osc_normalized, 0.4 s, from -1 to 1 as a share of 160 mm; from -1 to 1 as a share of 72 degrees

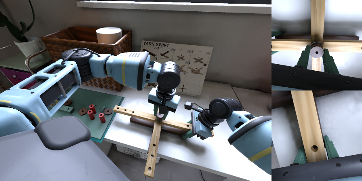R 554 48 18, -13 33 -93, 93 37 0, 35. L 509 166 95, 1 0 -100, -18 98 0, 31. Base. Head 39 41. Camera 202 53 510, 58 48 -66, 64 -77 0

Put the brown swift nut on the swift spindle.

[0.000, 0.000, 0.000, 0.000, 0.000, 0.000, 0.53, 0.004, 0.001, -0.001, -0.001, -0.007, -0.613, 1.00, 0.000, 0.000, 0.000, 0.000, 0.000]
